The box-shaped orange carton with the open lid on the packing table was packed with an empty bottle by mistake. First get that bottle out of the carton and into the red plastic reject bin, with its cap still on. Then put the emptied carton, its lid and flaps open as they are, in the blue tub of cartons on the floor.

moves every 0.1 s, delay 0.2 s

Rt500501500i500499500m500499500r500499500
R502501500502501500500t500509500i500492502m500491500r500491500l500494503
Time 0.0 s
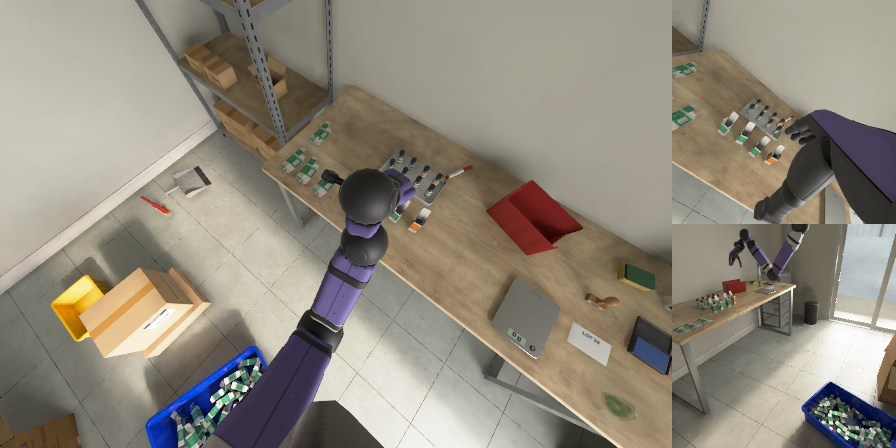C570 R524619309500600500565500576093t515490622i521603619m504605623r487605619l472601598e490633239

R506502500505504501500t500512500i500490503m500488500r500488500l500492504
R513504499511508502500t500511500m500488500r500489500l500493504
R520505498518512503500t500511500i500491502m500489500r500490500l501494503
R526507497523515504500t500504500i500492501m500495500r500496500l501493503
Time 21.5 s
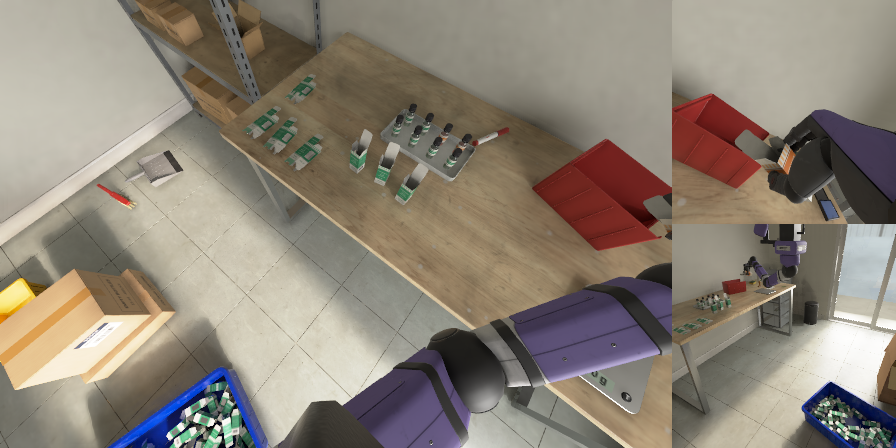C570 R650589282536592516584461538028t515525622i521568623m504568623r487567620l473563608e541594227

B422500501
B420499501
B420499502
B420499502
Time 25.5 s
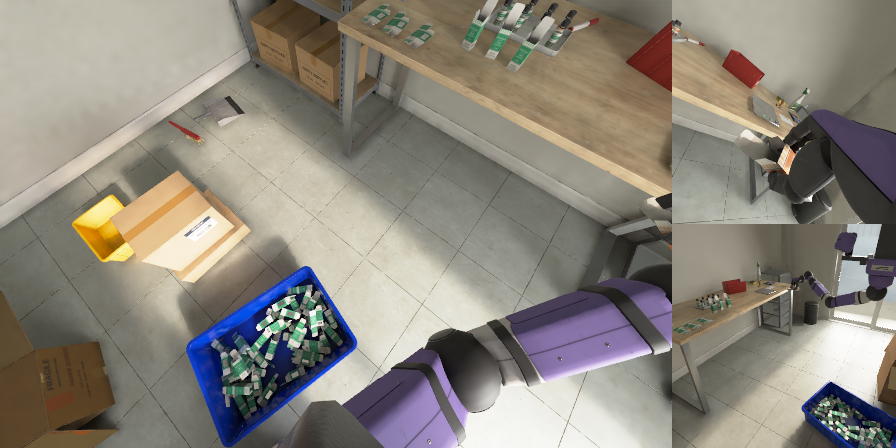C570 R650590282536592516584461538028t515525622i521568623m504568623r487567620l473563608e543594230

R500519500e501521500
R500513500e502516501
hold
hold
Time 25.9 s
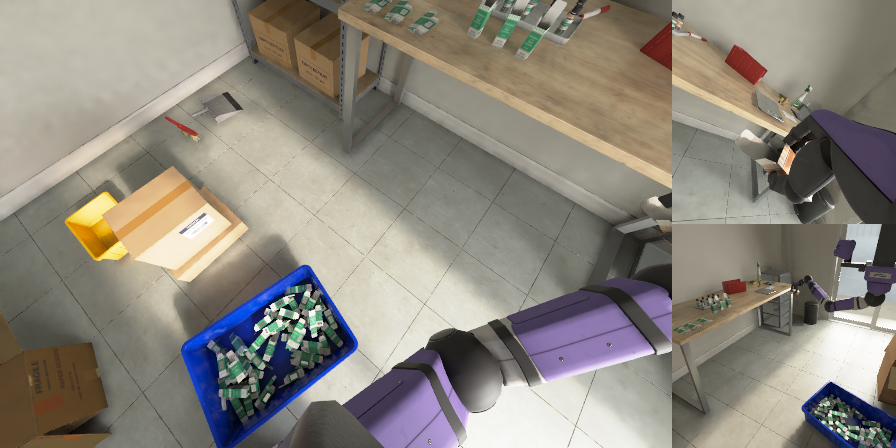C570 R650590282536592516584461538028t515525622i521568623m504568623r487567620l473563608e543593230

R500500500
hold
hold
R499501500
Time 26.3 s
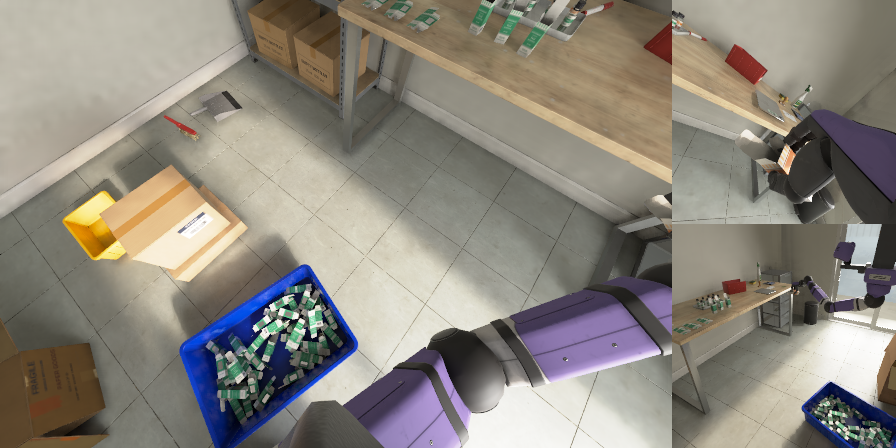C570 R650589282536592516584461538028t515525622i521568623m504568623r487567620l473563608e544594230

R492505501500499499500
R482511501500499498500
R465521502500497497500
R451528503500496496500
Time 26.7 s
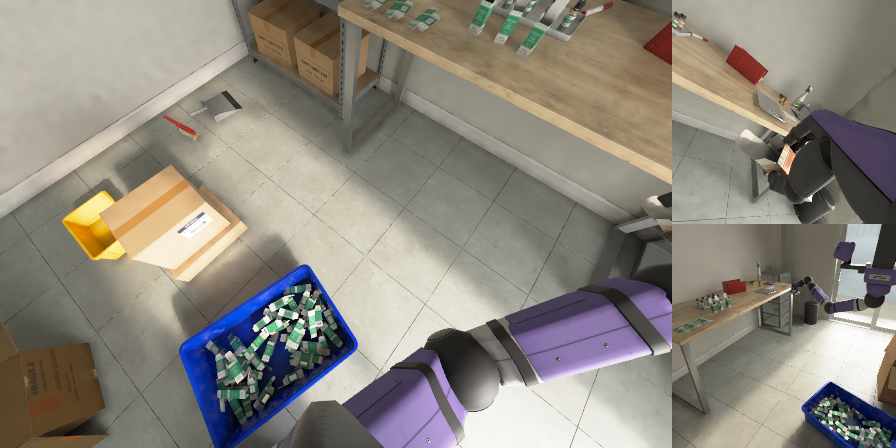C570 R648590282536592516583460539028t515525622i521568623m504568623r487567620l473563608e543595230

R441533503500495495500
R437534503500495495500t502509499m500497500r501500500
R436534502500495495500
R437534501500495495500
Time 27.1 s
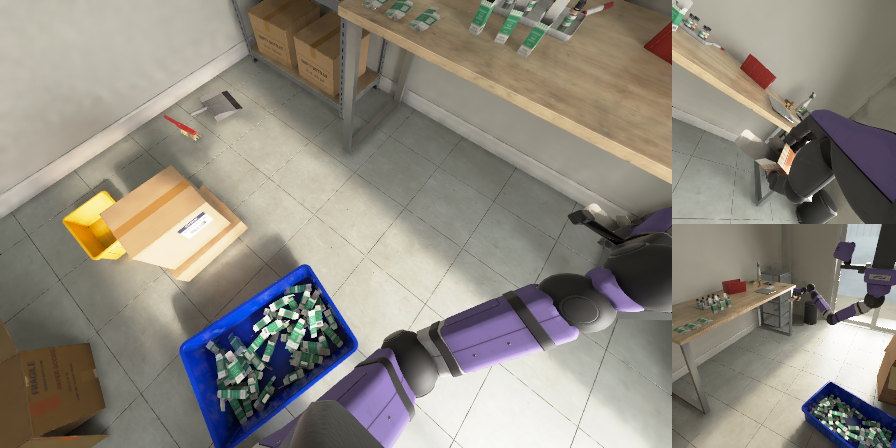C570 R628600283541589519578455543028t515525622i521568623m504568623r487567620l473563608e530614228

R436534500500494496500t501509498i500493499m500498499r500499500
R435533500499494496500
R435531499498494497500
R435531499498493497500
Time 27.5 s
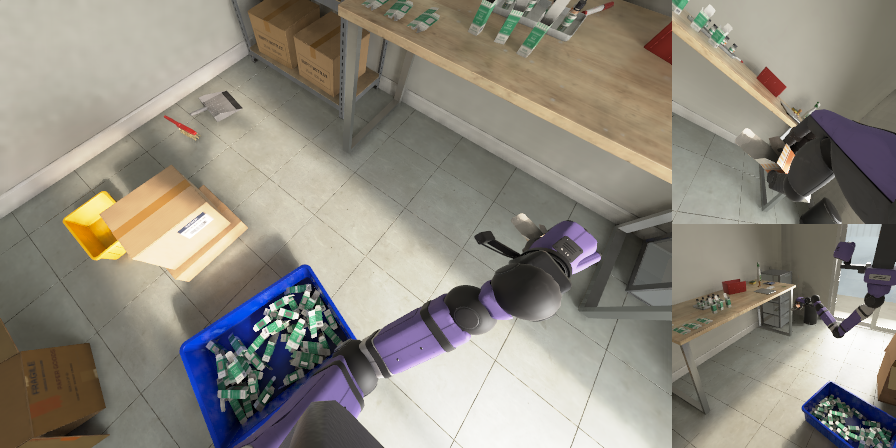C570 R603614283546586522572450548028t516525623i521568623m504568623r488567620l473563608e508633222

R436530497497493497500
R435530496497493498500
R435530496496492499500
R436530495495492499500
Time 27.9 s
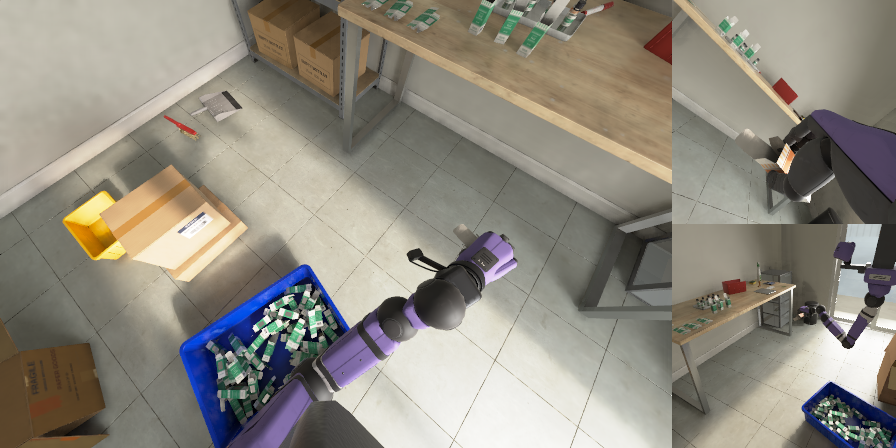C570 R577626282548585523565448556028t516525623i521568623m504568623r488567620l473563608e486644212

R437530493494491499500
R437531492494491500500
R438533491493490501500
R440534490493490501500
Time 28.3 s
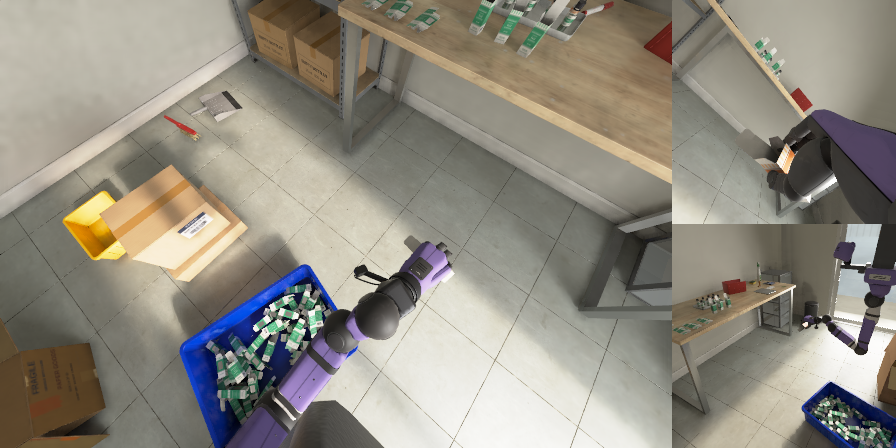C570 R551638280547585523556451566028t516525623i521568623m504568623r488567620l473563608e467647197

R442536489492489502500
R443538488491489502500
R445541487490488503500
R448544486489488504500
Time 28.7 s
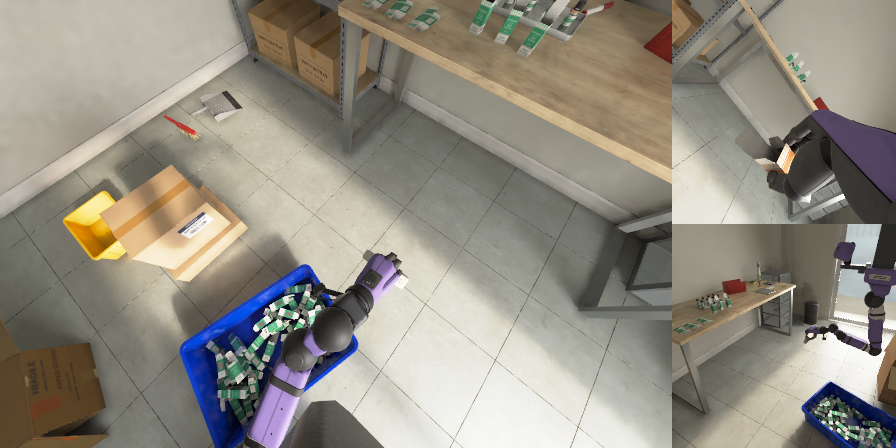C570 R527652275542588521547459578028t516525623i521568623m504568623r488567620l473563608e458645177

R452547484489488505500
R454548484489488505500
R456550483488488505500
R457551482487488506500t499509498r500498500
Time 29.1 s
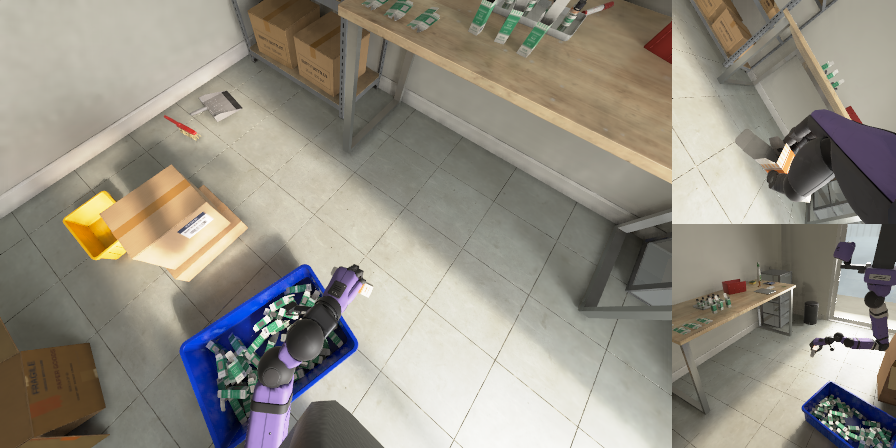C570 R506670269535593514535474590028t516525623i521568623m504568623r488567620l473563608e463640160

R459552481487488506500
R460553479488488506500
R461553477488488506500
R462554475488487506500
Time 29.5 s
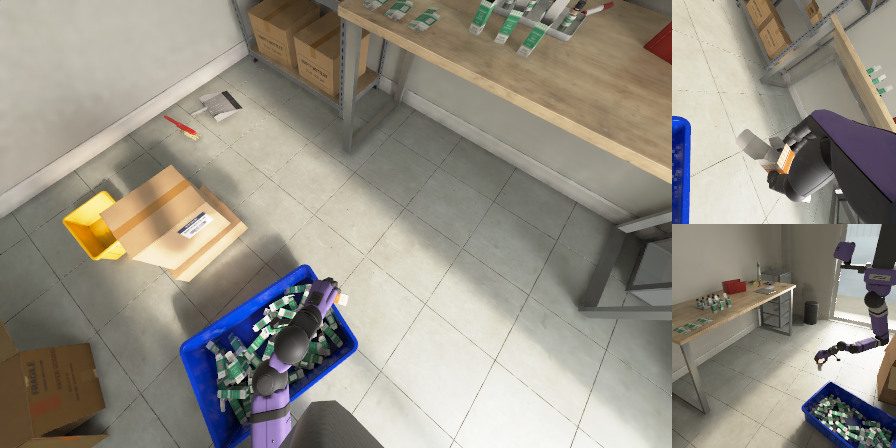C570 R489691261527596502520492598028t515524623i521568623m504568623r488566620l473563608e473636153

R463554474489487505500
R465554472490487505500
R467554471490487505500
R469555470491487505500
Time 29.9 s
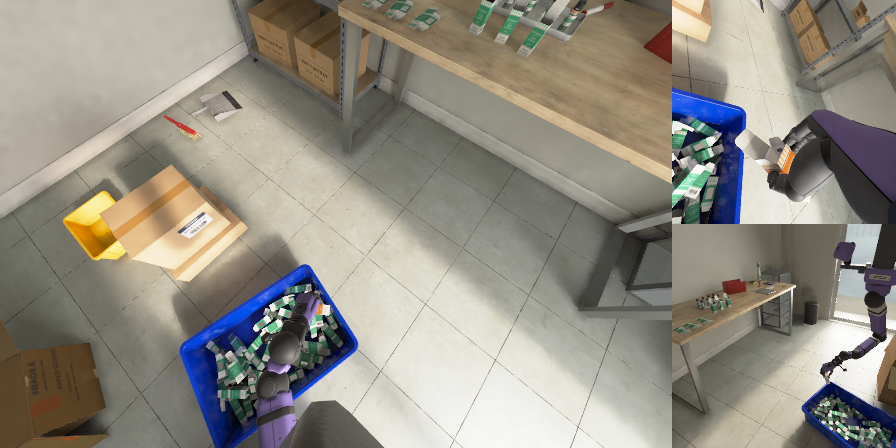C570 R472716249521597490500510599028t515524623i521568623m504568623r488566620l473563608e484635153

R470557471492486505500
R473558471493486505500
R475560472493487505500
R478561474494487505500
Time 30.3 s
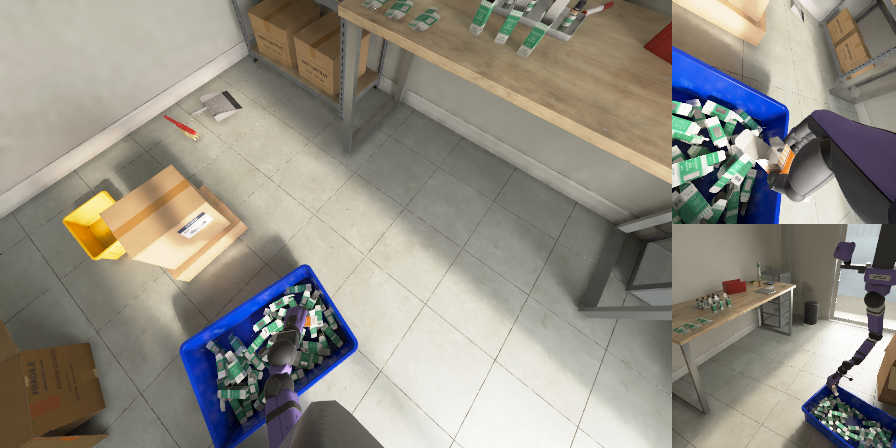C570 R462736239519597483483520596028t515524623i521568623m504568623r488566620l473563608e487636156

R481563477496487504500
R483562478497488503500
R487555481497489503500
R490548485497491502500
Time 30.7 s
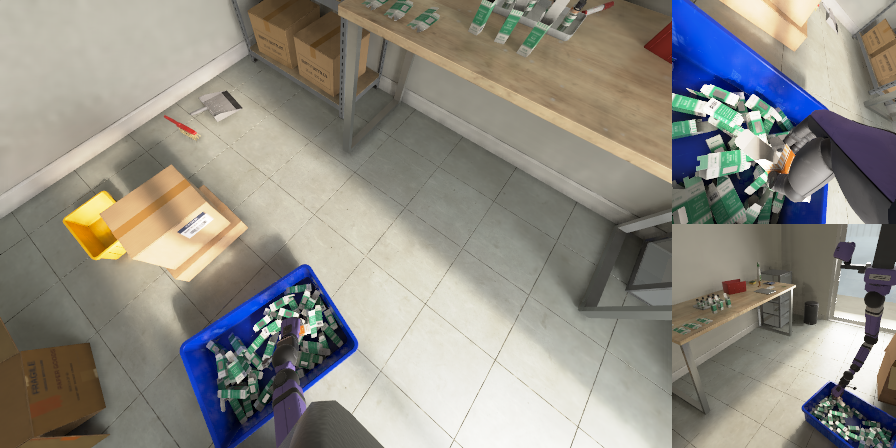C570 R453761228518596479465526590028t515524623i521568623m504568623r488566620l473563608e485640166

R491540487497492502500
R493533489498492501500
R497523492498494501500
R498515494499496500500
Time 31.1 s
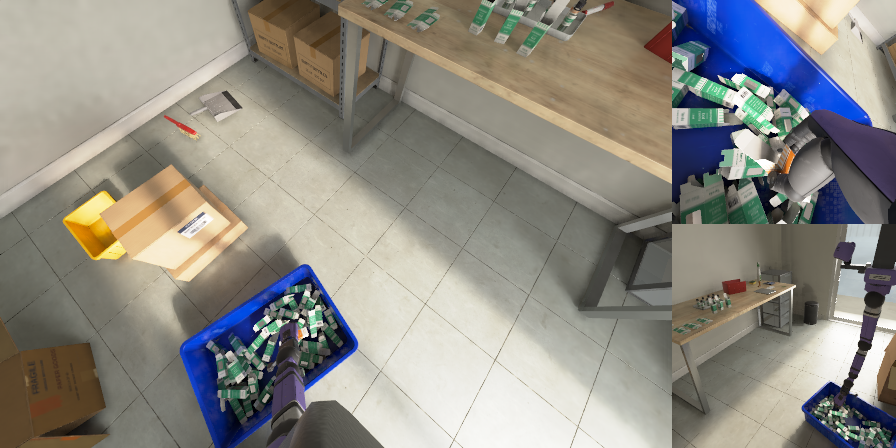C570 R449780222518596478453528583028t515524623i521568623m504568623r488566620l473563608e476646184

R500507496499498500500
hold
R501501498
hold
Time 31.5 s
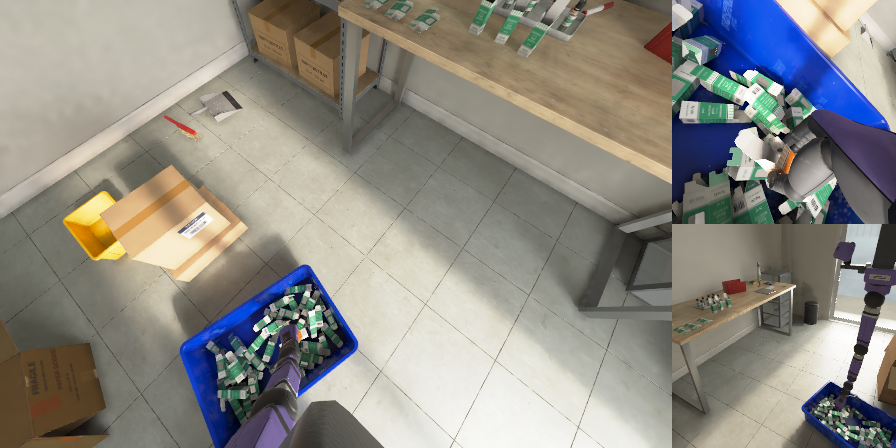C570 R448785221518596478448529580028t515524623i521568623m504568623r488566620l473563608e466647197

R499500501
hold
hold
hold
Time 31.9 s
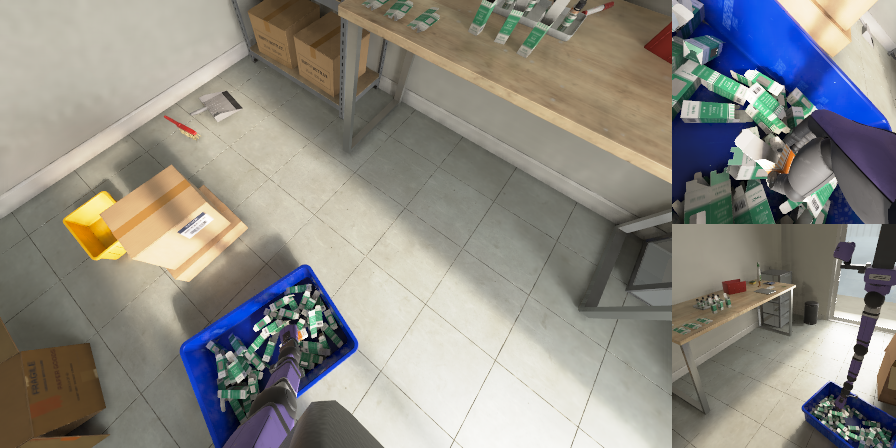C570 R448785220519596478448529580028t515524623i521568623m504568623r488566620l473563608e465647198

Rt501509497i500495499m500499500r500498499
Rt500504499i500498500r500499500
Rt500499500i500501500m500501500r500501500
Rt500498500i500501500m500502500r500502500l500502500
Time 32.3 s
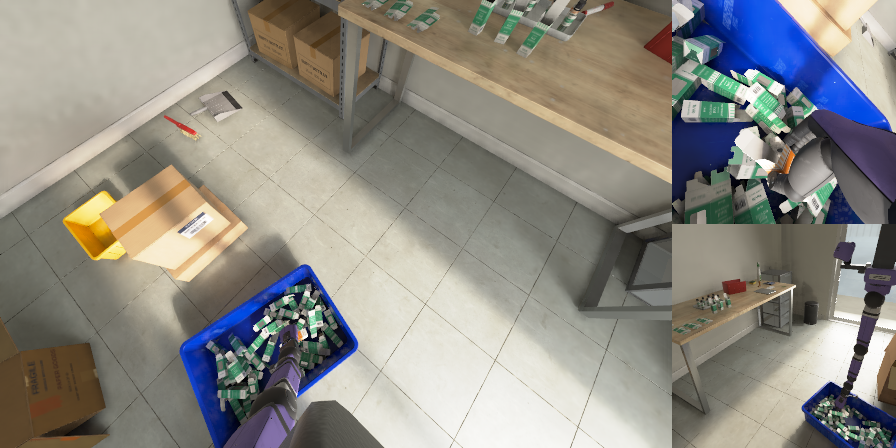C570 R448785220519596477448529580028t515524622i521568623m504568623r488566620l473563608e465647197

Rt500497500i500503500m500503500r500503500l500504500
Rt500496500i500505500m500504500r500504500l500505500
Rt500492500i500511500m500509500r500511500l500514499
Rt500495500i500507500m500507500l500514499
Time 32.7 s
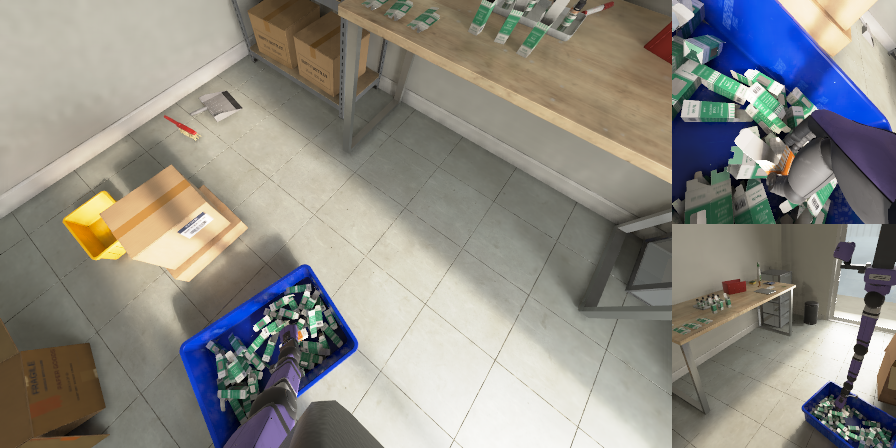C570 R448785220519596477448529580034t515521623i521571624m504570623r488569620l473565608e465647197

Ri500504499
Rt500500499i500500499
Rt500499500i500502500m500503500r500502500l500503499
R501497501500501500500t500492500i500508500m500509500r500508500l500508498
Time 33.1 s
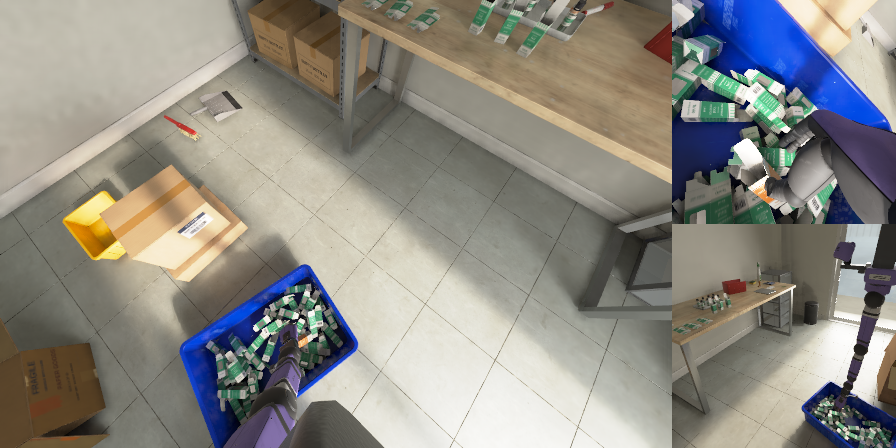C570 R448785220519596477448529580047t515516623i521578623m504578623r488579620l473580607e465647197

R502492503501502500500t500496500i500502500m500502500r500501500l500502500
R504483504501504499500t500493500i500507500m500507500r500507499l500507498
R505475506502506499500t500495500m500506500r500506499
R505468510502507499500t500494500i500507500m500507500r500507500l500506498
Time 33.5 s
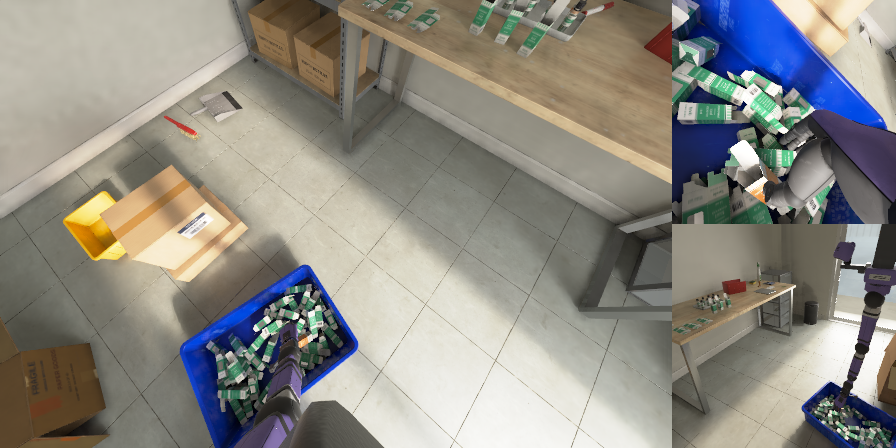C570 R449782221519596478450529582058t515511622i521584623m504583623r488584620l473585605e471647189

R507460513502508499500r500504500
R509454516503510499500t500497500i500503500m500503500r500503500l500503499
R510450517504510499500
R512451518503510498500t500498500i500502500m500502500r500502500
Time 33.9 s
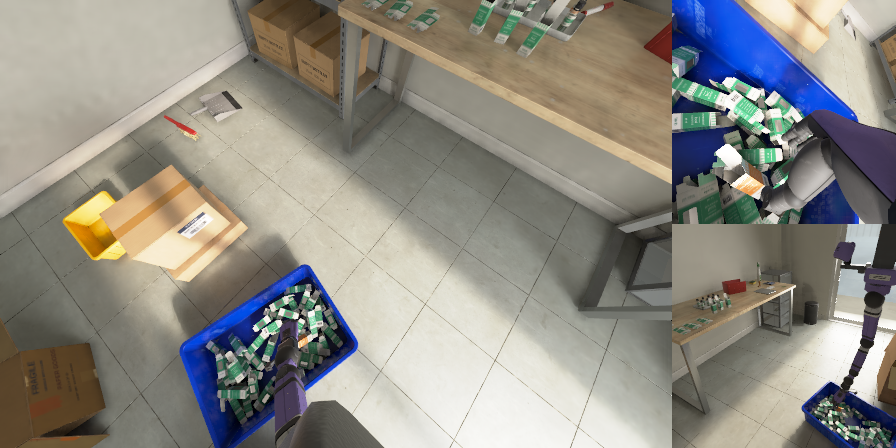C570 R451769225518596478459528587070t515505622i521590623m504590623r488591619l473591604e480644176

R512452519503510498500
R510458517503509498500
R508468512503506498500
R506480508502504499500
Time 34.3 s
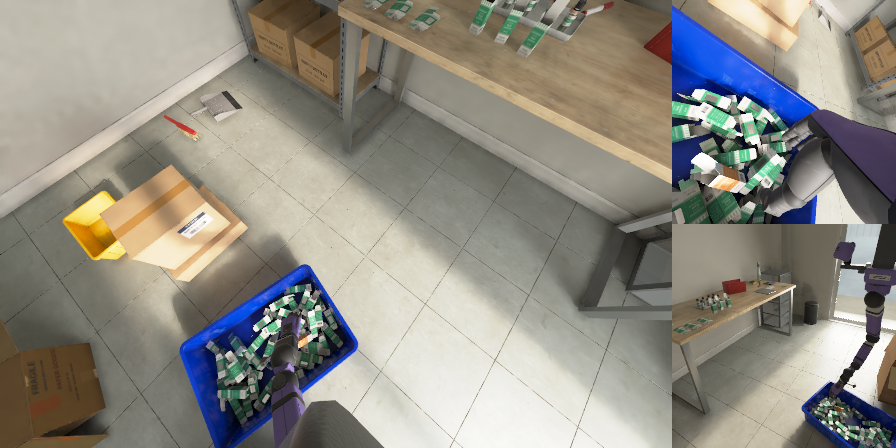C570 R456749232516597480472524593074t515503622i521592622m504592623r488593619l473592603e486639162

hold
R500498502
hold
hold
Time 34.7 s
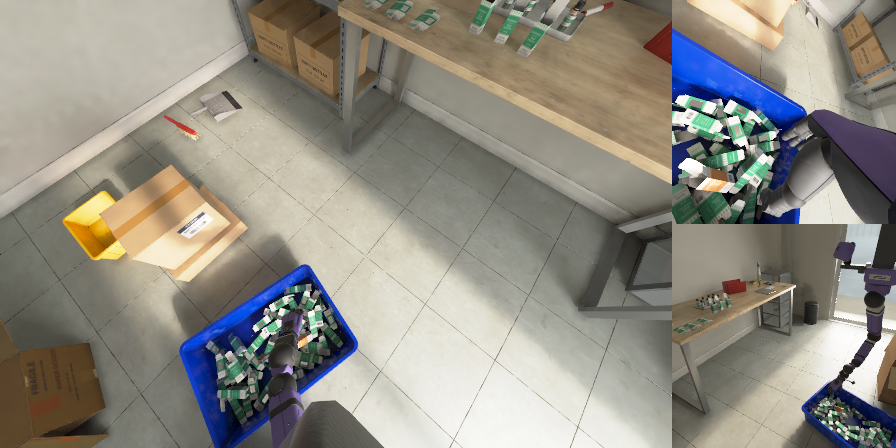C570 R458742234516597481477523595074t515503622i521592622m504592623r488593619l473592603e487637159

hold
hold
hold
hold
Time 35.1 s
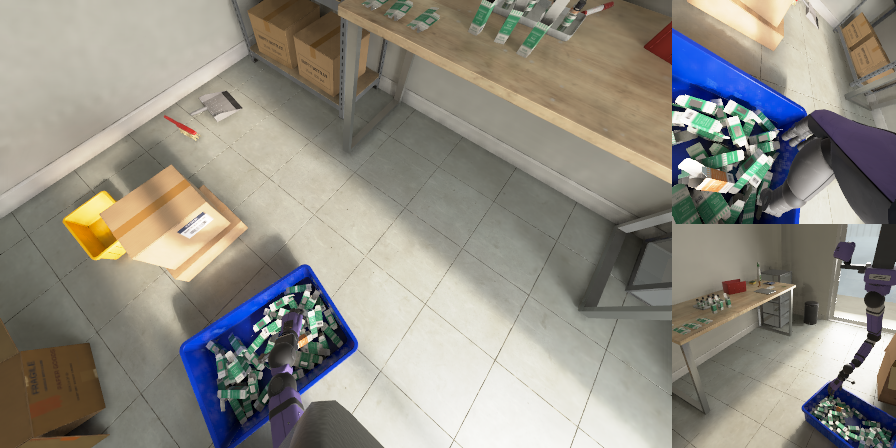C570 R458742235516597481477523595074t515503622i521592622m504592623r488593619l473592603e487637159

hold
hold
hold
hold
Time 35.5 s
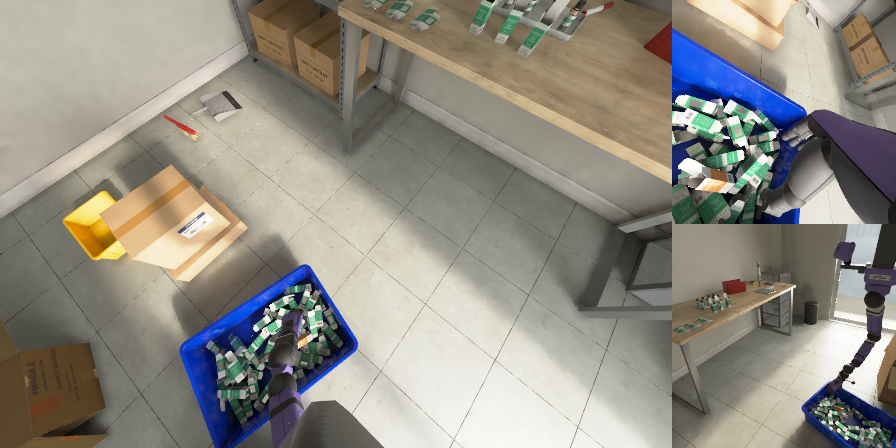C570 R458742235516597481477522595074t515503622i521592622m504592623r488593619l473592603e487637159

hold
